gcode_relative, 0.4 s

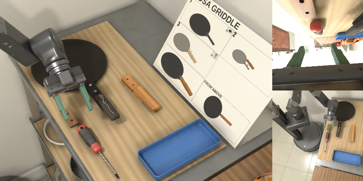R 352 -344 90, -44 -76 -48, 87 -50 0, 64. Camera -215 -880 996, 58 35 -73, 52 -86 0

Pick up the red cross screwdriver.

G91 G1 X-2.4 Y0.0 Z-3.6 A-1.3 B1.0 C4.1 S63.6
